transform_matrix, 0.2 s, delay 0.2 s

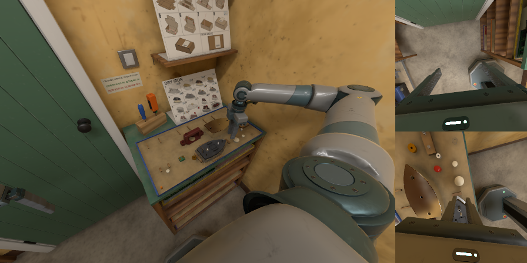R 439 -490 95, 0 1 -100, -92 39 1, 28. L 496 344 143, 0 0 -100, 0 -100 0, 128. Base. Head -34 44. Camera 122 -47 620, 59 -40 -70, -56 -83 0
right matrix: -0.386 -0.922 -0.003 0.439 -0.922 0.386 0.010 -0.490 -0.008 0.006 -1.000 0.095; gripper: 0.028
left matrix: 1.000 0.000 -0.002 0.496 0.000 -1.000 -0.001 0.344 -0.002 0.001 -1.000 0.143; gripper: 0.128
base: 0.000 0.000 0.000
head: -0.597 0.774

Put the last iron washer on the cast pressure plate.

right matrix: -0.689 -0.725 -0.001 0.419 -0.725 0.689 0.006 -0.627 -0.004 0.005 -1.000 0.093
left matrix: 1.000 0.000 -0.001 0.496 0.000 -1.000 -0.001 0.344 -0.001 0.001 -1.000 0.143
